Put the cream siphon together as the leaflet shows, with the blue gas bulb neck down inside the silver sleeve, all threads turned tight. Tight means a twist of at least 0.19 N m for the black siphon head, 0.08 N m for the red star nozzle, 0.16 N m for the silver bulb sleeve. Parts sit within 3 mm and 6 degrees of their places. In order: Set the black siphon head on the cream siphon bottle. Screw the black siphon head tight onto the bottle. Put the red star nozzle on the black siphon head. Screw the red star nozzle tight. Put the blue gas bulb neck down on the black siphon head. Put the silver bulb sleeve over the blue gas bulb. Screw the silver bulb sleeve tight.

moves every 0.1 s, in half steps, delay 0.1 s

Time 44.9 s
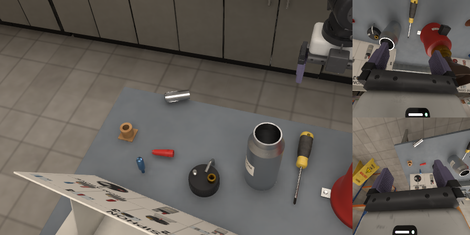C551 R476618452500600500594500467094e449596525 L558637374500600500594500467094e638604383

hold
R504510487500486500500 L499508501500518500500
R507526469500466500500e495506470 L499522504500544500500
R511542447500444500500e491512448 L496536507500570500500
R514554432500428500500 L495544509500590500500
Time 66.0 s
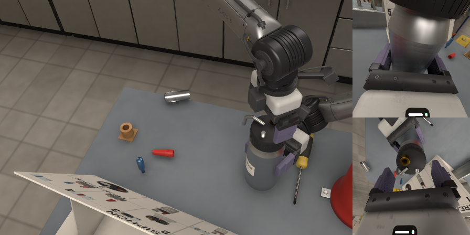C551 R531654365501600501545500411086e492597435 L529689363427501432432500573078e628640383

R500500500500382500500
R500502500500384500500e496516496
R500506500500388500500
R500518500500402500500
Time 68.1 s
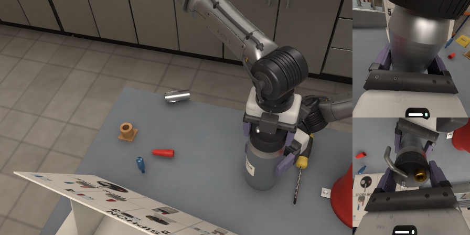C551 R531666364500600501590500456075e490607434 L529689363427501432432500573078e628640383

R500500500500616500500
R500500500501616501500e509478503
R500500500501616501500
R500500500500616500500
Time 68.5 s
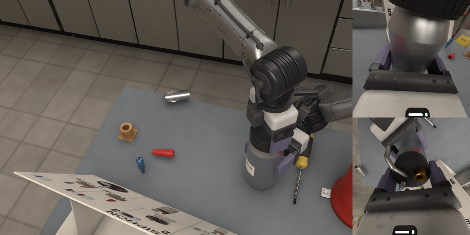C551 R531666364501600501526500403075e491603434 L529689363427501432432500573078e628640383

R500500500500604500500e507482501
R500500500500586500500
R500500500500568500500
R500500500500554500500
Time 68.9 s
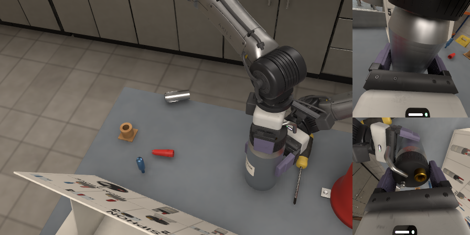C551 R531666364501600500457500410075e493600434 L529689363426501432432500574078e628640383

R500500500500542500500
R500500500500536500500
R500500500500524500500e506492500
R500500500500512500500
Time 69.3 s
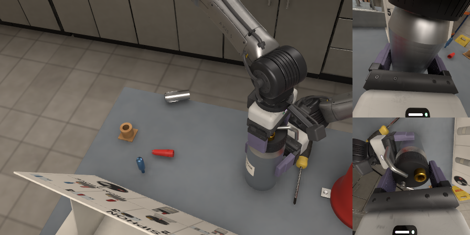C551 R531666365501600499434500425074e493599434 L529689363426501433433500574079e628640383

hold
hold
R500500500501506499514
hold
hold
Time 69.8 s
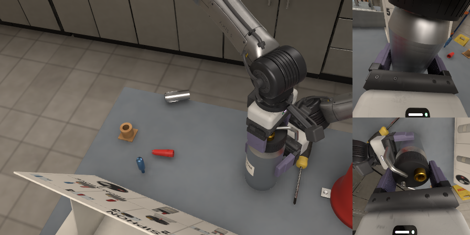C551 R531666365501600500433500426074e493598434 L529689363425501434434500575078e628639383

hold
hold
hold
hold
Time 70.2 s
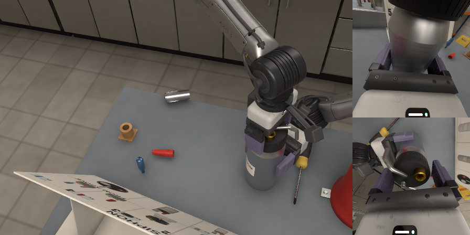C551 R531666365501600500431501427088e494598434 L529689363427501432432500573078e628640383

hold
R499478499
R496456502500498500500
R482444505499496501500
R462448511500492500460
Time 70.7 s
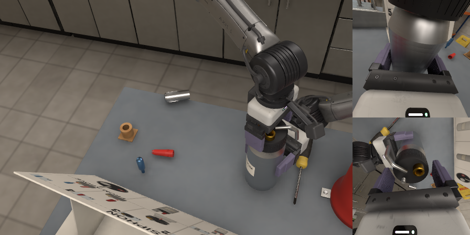C551 R531661365502600500432501427088e493596435 L529689363427501432432500573078e628640383

R437466521500486500460e460480534
R416488529500482500460e446490540
R404518533501478501500e436510542
R399542532501476501460e435526541
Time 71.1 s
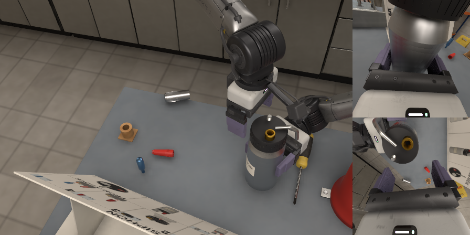C551 R519654368501600499439500421083e485592442 L529689363427501432432500573078e628640383

R403566530500474500463e440536535
R408580529500474500500
R410588529500476503500
R413588529500476503500
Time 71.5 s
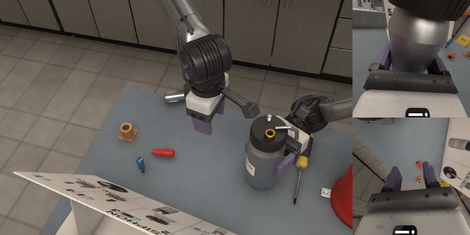C551 R498666375501600500454500411047e472599450 L529689363427501432432500573078e628640383

R413588529500474500500
R413590529500474500500e464550530
R422590526499478501500
R433588519499482501500e474566522
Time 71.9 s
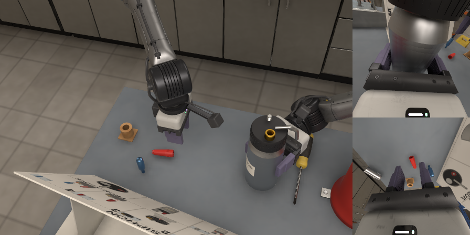C551 R480685381500600500472500404037e463611456 L529689363427501432432500573078e628640383

R450580516500486500500
R468566511500490500500
R486538503
hold
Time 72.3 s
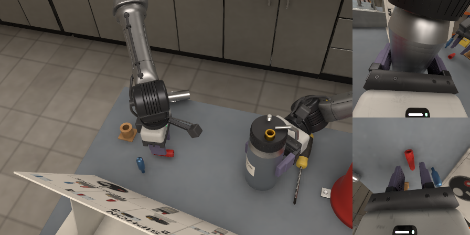C551 R468702385500600500482500402037e460623459 L529689363427501432432500573078e628640383

hold
hold
hold
R500508500
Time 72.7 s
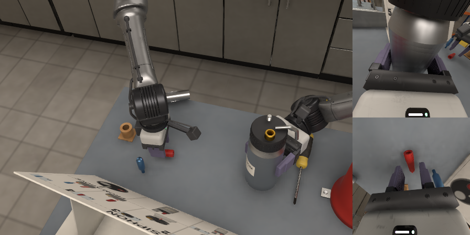C551 R468704385500600500483500401037e460624459 L529689363427501432432500573078e628640383

R500516500
R500524500
R499526501
R499526501
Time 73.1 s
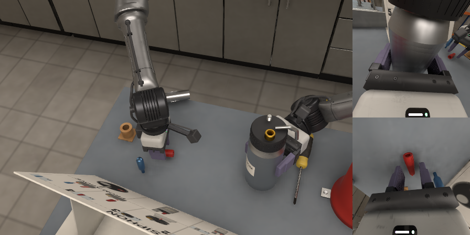C551 R468708385500600500483500402037e460625458 L529689363427501432432500573078e628640383

R500520500500502500500
R500510500
hold
hold
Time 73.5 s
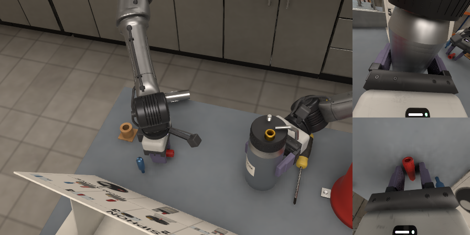C551 R468711385500600500482500402037e461628458 L529689363427501432432500573078e628640383

R500500500500500500472
hold
hold
hold
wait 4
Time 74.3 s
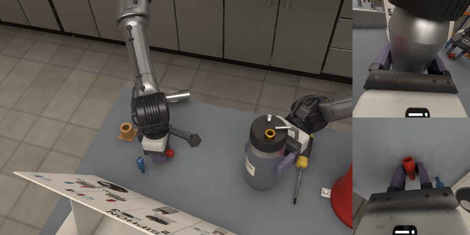C551 R468711385500600500482500402028e461628458 L529689363427501432432500573078e628640383

hold
hold
hold
hold
R501476499500494500500
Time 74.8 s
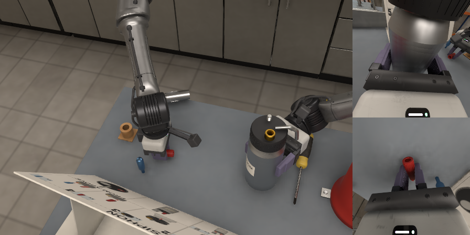C551 R468711385500600500482500402018e461628458 L529689363427501432432500573078e628640383

R503452497500486500500e497468506
R507434490500468500500
R514428483500446500500
R520428475501420499500
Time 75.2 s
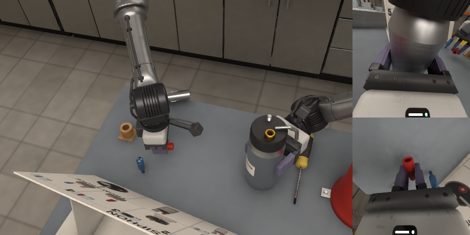C551 R469701383500600499499499400018e460623458 L529689363427501432432500573078e628640383

R526434469501402501500e515478481
R528436466501392501500e520476475
R527436465500390500500e520476478
R527438465500388500500e522482477
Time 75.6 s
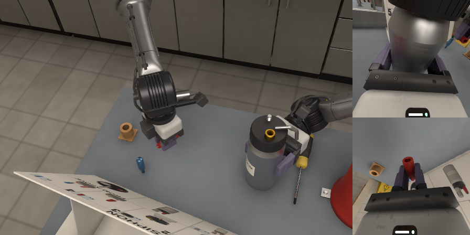C551 R475686377500600500565500424018e463618455 L529689363427501432432500573078e628640383

R527436465500388500500e525482474
R528436466500388500500e525484474
R528436466500388500500e526484475
R526440467496390499500e523486478
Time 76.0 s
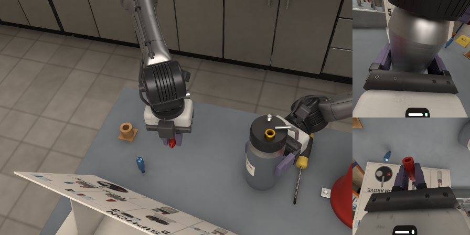C551 R480673370500600500600500496018e468614450 L529689363427501432432500573078e628640383

R528440464490392496500e519486485
R530440465478396488500e506490497
R535438465469404477500
R546440469462422459500
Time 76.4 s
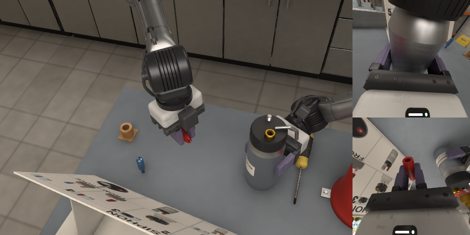C551 R487660362509599491574499567018e471611447 L529689363427501432432500573078e628640383

R563444476457442441500
R585452494453466424500e459558535
R604460512451484411500e448582550
R621468531453494404500e449610564
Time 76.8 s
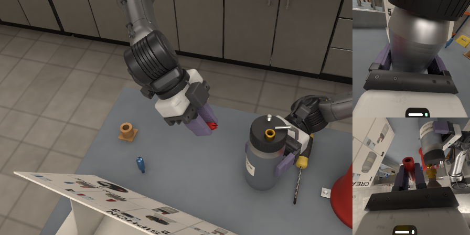C551 R502648359556578472544500590018e466619451 L529689363427501432432500573078e628640383

R626478543454498403500e463634564
R613488545460500411500e488642549
R592500539467500423500e513646536
R563512529477500446500e526624522
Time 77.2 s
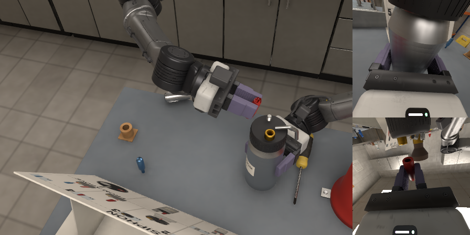C551 R526644367589517458543501590018e459643462 L529689363427501432432500573078e628640383

R537520518485502467500e530598514
R516514509494500483500e522558509
hold
hold
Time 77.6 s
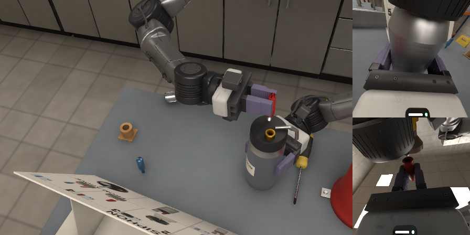C551 R533647370590494457543500590018e464664466 L529689363427501432432500573078e628640383

R500502500500500500500
hold
hold
R503504500
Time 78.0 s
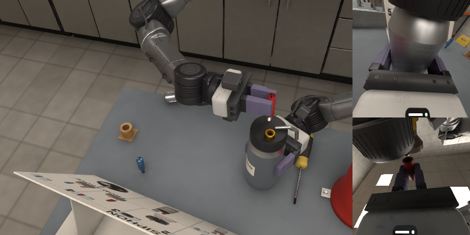C551 R533647370590494457543500590018e465664466 L529689363427501432432500573078e628640383

R504510498501500501500e506510500
R503514500e508516500
R501516501e509518503
R500514500e506514503
